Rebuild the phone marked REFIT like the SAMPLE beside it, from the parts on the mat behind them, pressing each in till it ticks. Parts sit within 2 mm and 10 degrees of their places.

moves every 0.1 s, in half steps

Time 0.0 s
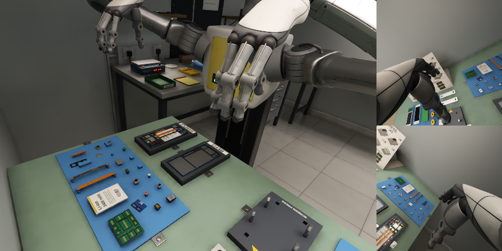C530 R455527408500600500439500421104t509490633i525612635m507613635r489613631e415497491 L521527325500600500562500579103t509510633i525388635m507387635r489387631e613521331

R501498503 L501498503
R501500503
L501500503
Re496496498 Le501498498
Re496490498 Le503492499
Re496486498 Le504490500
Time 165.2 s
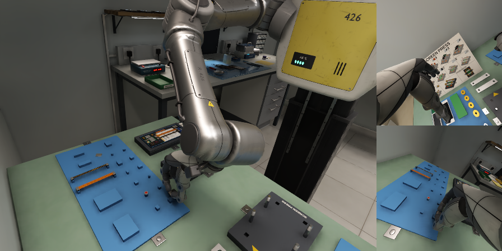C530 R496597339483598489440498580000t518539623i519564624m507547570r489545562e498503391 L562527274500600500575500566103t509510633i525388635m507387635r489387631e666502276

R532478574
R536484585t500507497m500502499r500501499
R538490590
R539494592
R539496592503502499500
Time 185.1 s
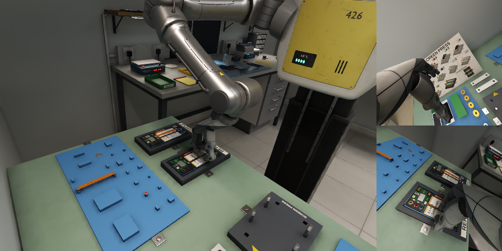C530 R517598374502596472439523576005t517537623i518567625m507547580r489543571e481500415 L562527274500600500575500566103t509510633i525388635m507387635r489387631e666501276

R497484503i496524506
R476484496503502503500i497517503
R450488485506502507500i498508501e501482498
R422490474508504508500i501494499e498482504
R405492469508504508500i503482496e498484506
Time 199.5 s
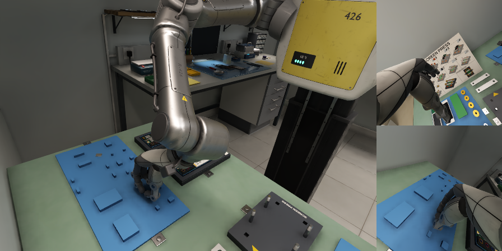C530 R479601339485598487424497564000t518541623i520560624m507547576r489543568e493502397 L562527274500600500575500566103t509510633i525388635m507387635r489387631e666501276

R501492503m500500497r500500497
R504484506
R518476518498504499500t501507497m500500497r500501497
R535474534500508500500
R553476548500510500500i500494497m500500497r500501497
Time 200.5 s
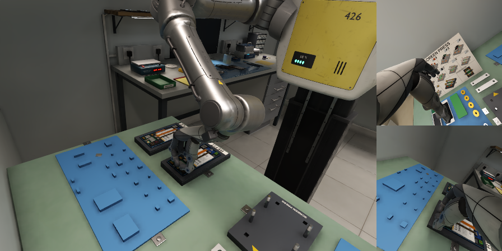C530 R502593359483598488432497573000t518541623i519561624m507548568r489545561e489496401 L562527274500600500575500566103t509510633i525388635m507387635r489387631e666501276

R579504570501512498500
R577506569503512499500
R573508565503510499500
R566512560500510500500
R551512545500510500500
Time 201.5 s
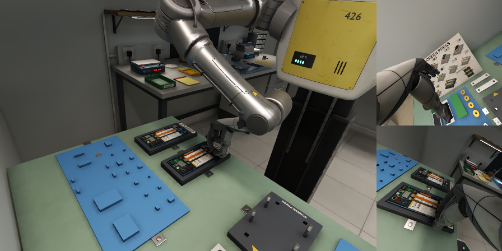C530 R526597380482598491443497582000t518541623i519561624m507549567r489546560e492505398 L562527274500600500575500566103t509510633i525388635m507387635r489387631e666501276

hold
R500506504
R500512504
R499512502
R499506502
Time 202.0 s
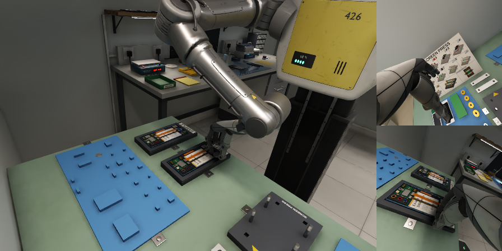C530 R526599380482598491443497582000t518541623i519561624m507549567r489546560e492506398 L562527274500600500575500566103t509510633i525388635m507387635r489387631e666501276

hold
Rt500505498i501495497
Rt500502499i500498499
Rt500499500i500501500
hold
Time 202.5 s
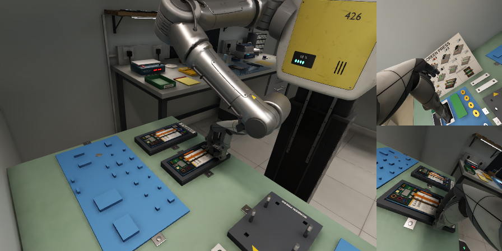C530 R526599380482598491443497582000t518541622i519561624m507549567r489546560e492506398 L562527274500600500575500566103t509510633i525388635m507387635r489387631e666501276

Rt500498500i500501500
Ri500502500
Rt499496500i499504500
Rt499495501
Rt499495501
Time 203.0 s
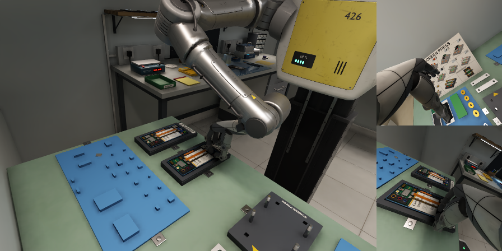C530 R526599380482598491443497582003t518538622i518565624m507549567r489546560e492506398 L562527274500600500575500566103t509510633i525388635m507387635r489387631e666501276

Rt499496501i499502500
Rt499496501
Ri500502500
Ri500501500
Ri500499500
Ri500499500
hold
R501496503
R502490501
R505490498494496493500t500499500m500500501r500500501
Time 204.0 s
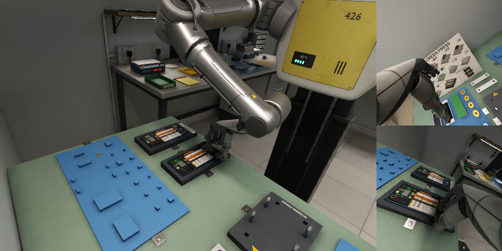C530 R526598380482598491443497582007t517534623i518566624m507549567r489546560e492506398 L562527274500600500575500566103t509510633i525388635m507387635r489387631e666501276

R509494495486492486500t500502500m500499506r500498505
R511498494484492482500r500497507
R510500496484492482500t500502500i500499500m500500506r500497507
R505502498m499500506r500499506
R502504501m499499505
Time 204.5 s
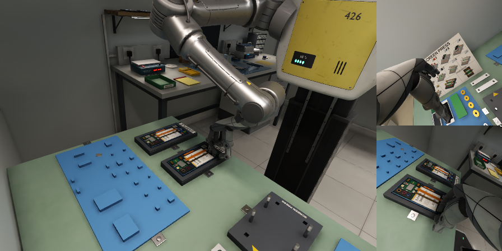C530 R529598378496598479439514578005t517536623i518565624m507548575r489543569e488504404 L562527274500600500575500566103t509510633i525388635m507387635r489387631e666501276

R498510504m500499504r500501503
R498514506498500499500m500500502
R498514506m500501502
R498516506
R498514504i499503503m500500501
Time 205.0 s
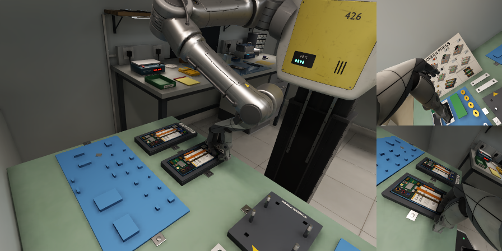C530 R529600379496598479439514578002t517536623i519561621m507547579r489544571e487505405 L562527274500600500575500566103t509510633i525388635m507387635r489387631e666501276

Ri499505504
R500512500i498507505
Rt500501499i498508505
R500510500i498509506
R501504498
R503494497i498510506
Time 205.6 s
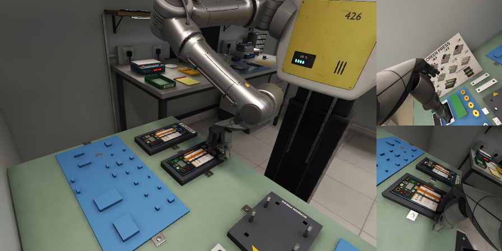C530 R529599378496598479439514578002t517537622i519563623m507547580r489544571e487505404 L562527274500600500575500566103t509510633i525388635m507387635r489387631e666502276

R503486499i498510506
R497482501500502500500t500498500i498510504
R476482501502508501500
R452484501503516503500i500499498
R426486501503520503500i501494497
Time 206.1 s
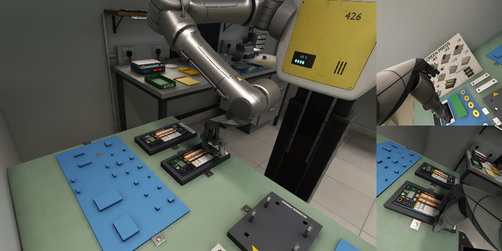C530 R522595378493598481445512582008t517535622i517571626m507547580r489544571e485501407 L562527274500600500575500566103t509510633i525388635m507387635r489387631e666501276

R409490501503520503500i501494497
R402492500503520503500
R400494500503518503500
R400494500505518504500
R400496500505520504500
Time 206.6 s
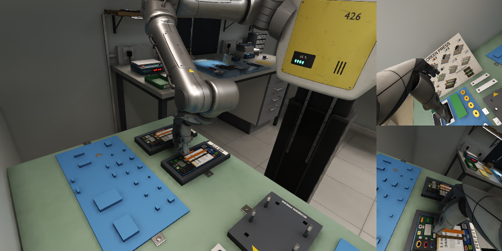C530 R496594377488598487460507591006t517535622i518567624m507547580r489544571e479497419 L562527274500600500575500566103t509510633i525388635m507387635r489387631e666501276

R399498499502520505500
R400500500502520505500
R400500501505520504500
R400500501505518504500
R400502500503518503500
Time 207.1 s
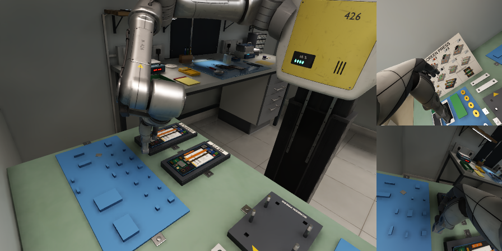C530 R468594377483598493477503597006t517535622i518567624m507547580r489544571e477498424 L562527274500600500575500566103t509510633i525388635m507387635r489387631e666501276

R401504498503520503500
R405504499505520504500
R412504498505518504500
R431506499503516503500
R452506500503514503500
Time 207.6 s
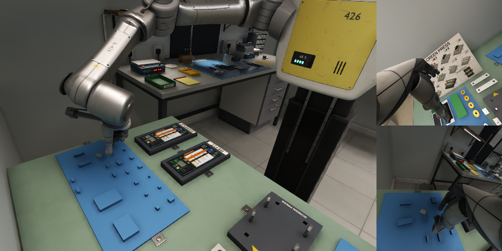C530 R446596377482598501495498600006t517535622i518567624m507547580r489544571e478504421 L562527274500600500575500566103t509510633i525388635m507387635r489387631e666501276

R471504501501510503500
R485502500501506503500
R493500501
hold
hold
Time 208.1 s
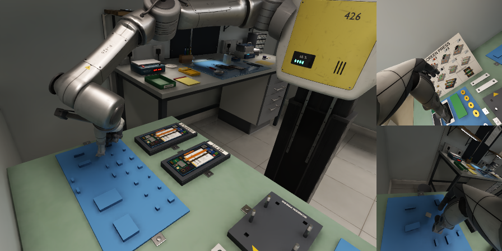C530 R442596376481598503499497600006t517535622i518567624m507547580r489544571e480506418 L562527274500600500575500566103t509510633i525388635m507387635r489387631e666501276

R478514502499504502500
R456526501499508502500
R466530503
R488524502
R499514502
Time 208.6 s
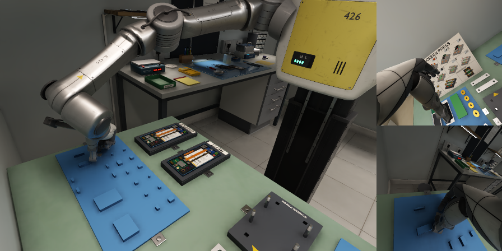C530 R436602376480598503502497600006t517535622i518567624m507547580r489544571e483513414 L562527274500600500575500566103t509510633i525388635m507387635r489387631e666501276

R501504503
hold
hold
R501500503t500501501i500497500
Rt501504501i501494500
hold
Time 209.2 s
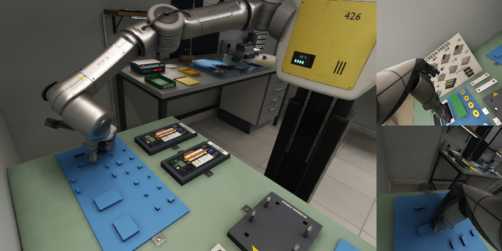C530 R436603376480598503502497600002t517537623i519563624m507547580r489544571e483514413 L562527274500600500575500566103t509510633i525388635m507387635r489387631e666501276

Rt501505500i501494500
Rt501506500i501494500
Rt500501499i500499499
Rt500504498i500496497m500500499r500500499
Rt501507497i501493496m500500497r500500497
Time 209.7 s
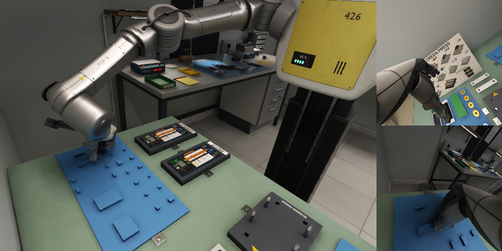C530 R436603376480598503502497600000t518539623i519561624m507547579r489544571e483514413 L562527274500600500575500566103t509510633i525388635m507387635r489387631e666501276

Ri501493497m500500496
Rt501507498r500500497
Rt501506498i501494497m500500497r500500497
Rm500500497r500500497
Rm500500497r500500497
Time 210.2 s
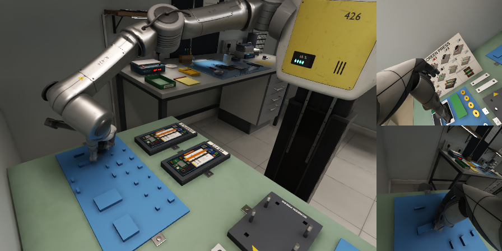C530 R436603376480598503502497600000t518539623i519561624m507547574r489544566e483514413 L562527274500600500575500566103t509510633i525388635m507387635r489387631e666501276

Rm500500497r500501497
R501494503
R501490503m500501497r500501498
R501482503t501505498i501495498r500501498
R505476504498498499500t500504498i500496498m500501500r500501500
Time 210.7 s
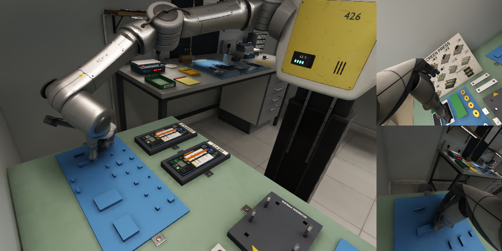C530 R436600376480598503502497600000t518539623i519561624m507548570r489546562e483513414 L562527274500600500575500566103t509510633i525388635m507387635r489387631e666501276

R523470503498490499500m500500502r500500501
R546470500500482500500r500499502
R571474497500476500500t500504499i501496498m500499502r500499502
R587478495501476498500
R596484494501476498500t500505499i501495498
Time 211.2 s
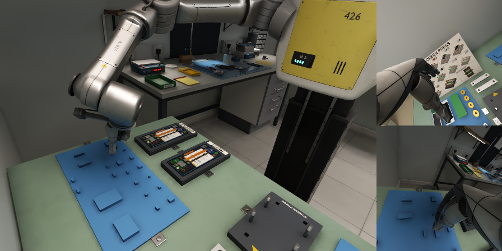C530 R452594375479598499484498599000t518539623i519561624m507547573r489545565e479502420 L562527274500600500575500566103t509510633i525388635m507387635r489387631e666501276

R600490494501476498500t501506498i501494497m500501499r500500499
R600494494501476498500m500501498r500501498e504478484
R600498494501476498500t500507497m500501497r500501497
R600502494501476498500t500507498i501493497
R600506494501476498500t500507498m500501498r500501498
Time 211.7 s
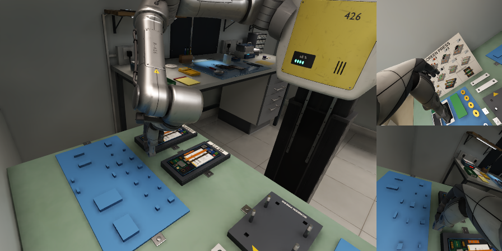C530 R478594373480598494462498592000t518539623i519561624m507548570r489546562e480496417 L562527274500600500575500566103t509510633i525388635m507387635r489387631e666501276

R593508496501476498500t500507498
R582508495501476498500
R562510498501478498500
R539510499500482500500
R523506501500488500500t500506497i501494497m500500499
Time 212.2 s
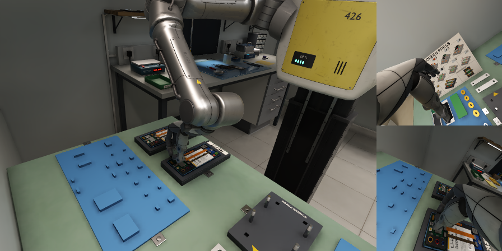C530 R495596371482598491445498583000t518539623i519561624m507549569r489547561e483497410 L562527274500600500575500566103t509510633i525388635m507387635r489387631e666501276

R514502502501492498500t500504498i501496498m500499501r500499501
Rt500504498m500499503r500499502
R501500503500498500500t500504498m500499504r500499503
Rt500504498r500499503
hold
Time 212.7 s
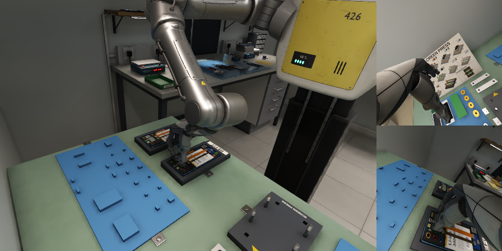C530 R496597371483598491442498582000t518539622i519561624m507548572r489545564e484497409 L562527274500600500575500566103t509510633i525388635m507387635r489387631e666501276

R501500503
R501504503
R498510504
R498510504
R500506504
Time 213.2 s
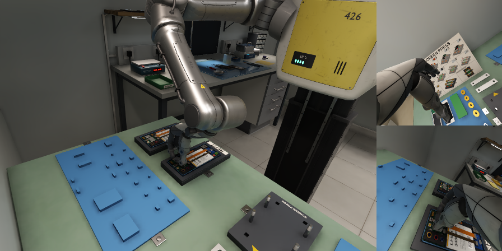C530 R496599371483598491442497582000t518539622i519561624m507548572r489545565e484499409 L562527274500600500575500566103t509510633i525388635m507387635r489387631e666501276

R501502503
Rt500503499i500497498m500500501
Rt500501500i500499500
Rt500499500i500501500m500500499
Rm500500499
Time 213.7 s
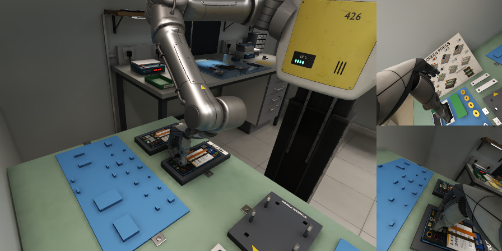C530 R496599371483598491442498582000t518539622i519562624m507548572r489545565e484499409 L562527274500600500575500566103t509510633i525388635m507387635r489387631e666501276

Rt500498500i500501500
Rt499496500i499504500m500500502r500499503
Rt499497500i499504500m500499505r500499504
Rm500500502
Ri500503500m500500502r500500501
hold
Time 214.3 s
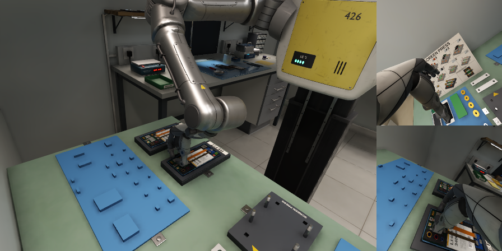C530 R496599371483598491442498582005t517535622i519566624m507547575r489544568e484499409 L562527274500600500575500566103t509510633i525388635m507387635r489387631e666501276

Ri500502500
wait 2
R501494503i500499500m500500502r500500501
R501490503m499500503r500500502
hold
Rm500500502r500500502
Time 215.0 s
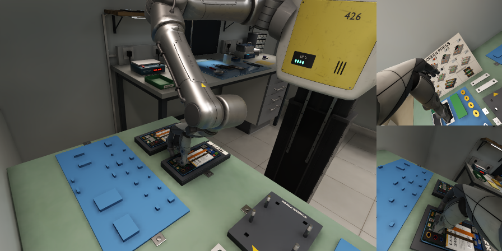C530 R496598371483598491442498582006t517535622i519567624m507547578r489544570e484498409 L562527274500600500575500566103t509510633i525388635m507387635r489387631e666501276

hold
hold
R499494502m500500501
R501490503498500499500
R504492500489496489500
R510496496479492478500
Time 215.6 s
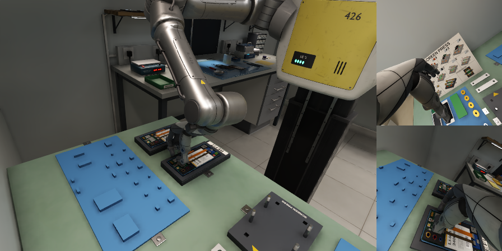C530 R496597371485598488441502581005t517535622i519567624m507547580r489544571e483497411 L562527274500600500575500566103t509510633i525388635m507387635r489387631e666501276

R510500496474490474500
R510502496474492474500
R505504498484494482500
R501508503
R498512504
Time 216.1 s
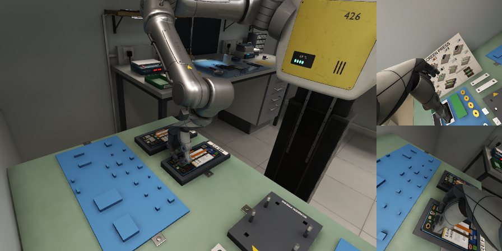C530 R499598369504596471439525575005t517535622i519566624m507547580r489544571e477497423 L562527274500600500575500566103t509510633i525388635m507387635r489387631e666501276

R498514506
R498514506
R498516506
Ri499504503
R501514503i498506504
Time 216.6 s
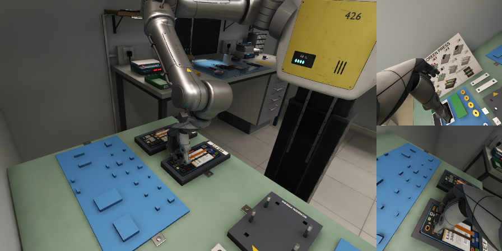C530 R498599370503596472439524575003t517535622i520561620m507547580r489544571e477498423 L562527274500600500575500566103t509510633i525388635m507387635r489387631e666501276

R502512501i498508505
Ri498509506
Ri497510506
R501516503i497511506
R501520503i497512506
Ri497513507
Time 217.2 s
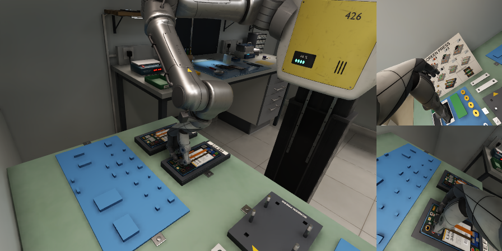C530 R498599370502596472439524575003t517535622i519561621m507547580r489544571e477498423 L562527274500600500575500566103t509510633i525388635m507387635r489387631e666502276

Ri497514507
Ri496515508
Ri496516508
R501520503i496517508
R499524502i496518508
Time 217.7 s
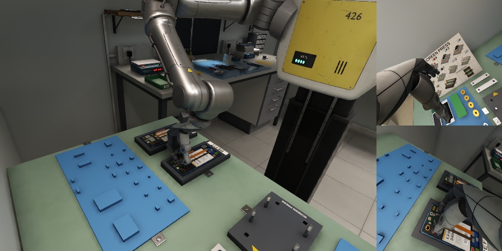C530 R498599369502596472439523575003t517535622i519562622m507547580r489544571e478498422 L562527274500600500575500566103t509510633i525388635m507387635r489387631e666502276

R498528504i496519508
Ri496520508
Ri496521508
Ri495522508
Ri495523508
R501526503
R502514501i495524508
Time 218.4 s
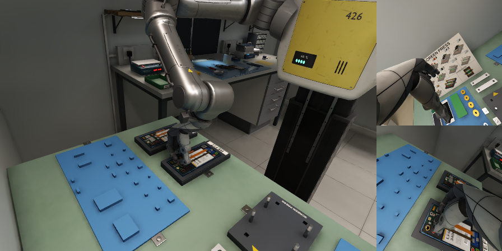C530 R498599369502596472438523575003t517535622i519561622m507547580r489544571e478498422 L562527274500600500575500566103t509510633i525388635m507387635r489387631e666502276

R502502501i495525508
R502492501
R502480505t500499500i496523505
R511470520501500503500t499496500i496523502
R523462533506500507500t499493500i497520499
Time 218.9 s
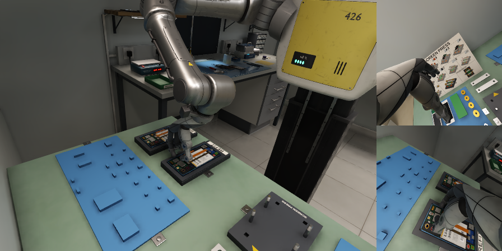C530 R499595370502596472438523575016t517534622i515586629m507547580r489544571e477495423 L562527274500600500575500566103t509510633i525388635m507387635r489387631e666501276

R541458547508500508500t498490500i500501496
R553458561508500508500t499491500i502490496
R559466570507500509500i502487497e508482486
R562474576509500510500e509488478
R563480576510500508500e512498472
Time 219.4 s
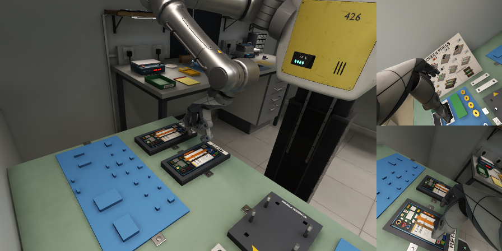C530 R513585386494597478437514576024t515523622i517580624m507547580r489544571e479489421 L562527274500600500575500566103t509510633i525388635m507387635r489387631e666501276

R563484578510500508500
R560488575510500508500
R556490569510500508500
R546494556510500508500
R535498541510500508500e524514454
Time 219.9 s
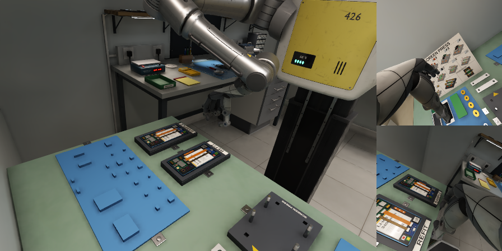C530 R527582404487598485436503577024t515523622i517579624m507547580r489544571e483493411 L562527274500600500575500566103t509510633i525388635m507387635r489387631e666501276

R520500524e521502465
R509500510e507498488
Re500498500
hold
hold
